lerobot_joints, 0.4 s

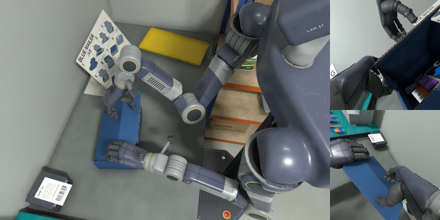R joints -40 47 30 94 -16 -113 -15, 484 -39 1028, -26 -2 -97, 90 36 -25, 60, tips 15 9 125, 21 84 125, 4 84 125, -13 85 121, -28 87 110. L joints -17 -14 3 113 -2 -20 -1, 492 102 958, 66 -11 -74, -71 22 -67, 55, tips 14 -12 124, 21 -85 125, 4 -81 125, -12 -77 122, -27 -79 109. Torso joints 635. Base. Camera 302 390 1760, 3 -52 -85, -100 -8 1
{"right_j1.pos": -39.8, "right_j2.pos": 47.0, "right_j3.pos": 29.8, "right_j4.pos": 94.5, "right_j5.pos": -16.3, "right_j6.pos": -113.4, "right_j7.pos": -15.3, "right_grip.pos": 62, "right_thumb_x.pos": 15.4, "right_thumb_y.pos": 9.3, "right_thumb_z.pos": 124.6, "right_index_x.pos": 20.9, "right_index_y.pos": 83.9, "right_index_z.pos": 125.3, "right_middle_x.pos": 4.2, "right_middle_y.pos": 83.9, "right_middle_z.pos": 125.0, "right_ring_x.pos": -12.5, "right_ring_y.pos": 85.1, "right_ring_z.pos": 121.3, "right_little_x.pos": -27.6, "right_little_y.pos": 87.2, "right_little_z.pos": 109.6, "left_j1.pos": -16.9, "left_j2.pos": -13.8, "left_j3.pos": 2.9, "left_j4.pos": 113.2, "left_j5.pos": -2.4, "left_j6.pos": -20.4, "left_j7.pos": -1.1, "left_grip.pos": 58, "left_thumb_x.pos": 13.5, "left_thumb_y.pos": -12.2, "left_thumb_z.pos": 124.1, "left_index_x.pos": 21.5, "left_index_y.pos": -84.5, "left_index_z.pos": 125.3, "left_middle_x.pos": 3.9, "left_middle_y.pos": -80.7, "left_middle_z.pos": 125.5, "left_ring_x.pos": -12.4, "left_ring_y.pos": -76.7, "left_ring_z.pos": 121.7, "left_little_x.pos": -27.1, "left_little_y.pos": -79.2, "left_little_z.pos": 109.3, "t1.pos": 634.7, "forward.pos": 0.0, "left.pos": 0.0, "turn_left.pos": 0.0}

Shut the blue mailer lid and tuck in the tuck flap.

{"right_j1.pos": -40.4, "right_j2.pos": 46.7, "right_j3.pos": 30.3, "right_j4.pos": 90.8, "right_j5.pos": -15.5, "right_j6.pos": -112.3, "right_j7.pos": -13.9, "right_grip.pos": 62, "right_thumb_x.pos": 15.9, "right_thumb_y.pos": 9.1, "right_thumb_z.pos": 124.6, "right_index_x.pos": 20.9, "right_index_y.pos": 84.0, "right_index_z.pos": 125.3, "right_middle_x.pos": 4.3, "right_middle_y.pos": 84.0, "right_middle_z.pos": 125.1, "right_ring_x.pos": -12.5, "right_ring_y.pos": 84.8, "right_ring_z.pos": 121.3, "right_little_x.pos": -27.5, "right_little_y.pos": 87.2, "right_little_z.pos": 109.5, "left_j1.pos": -21.4, "left_j2.pos": 4.2, "left_j3.pos": 21.7, "left_j4.pos": 107.2, "left_j5.pos": 24.4, "left_j6.pos": -48.0, "left_j7.pos": -27.2, "left_grip.pos": 62, "left_thumb_x.pos": 15.4, "left_thumb_y.pos": -9.7, "left_thumb_z.pos": 124.8, "left_index_x.pos": 21.4, "left_index_y.pos": -84.5, "left_index_z.pos": 125.3, "left_middle_x.pos": 3.9, "left_middle_y.pos": -84.4, "left_middle_z.pos": 125.5, "left_ring_x.pos": -12.4, "left_ring_y.pos": -84.7, "left_ring_z.pos": 121.7, "left_little_x.pos": -27.1, "left_little_y.pos": -84.1, "left_little_z.pos": 109.3, "t1.pos": 634.6, "forward.pos": 0.0, "left.pos": 0.0, "turn_left.pos": 0.0}
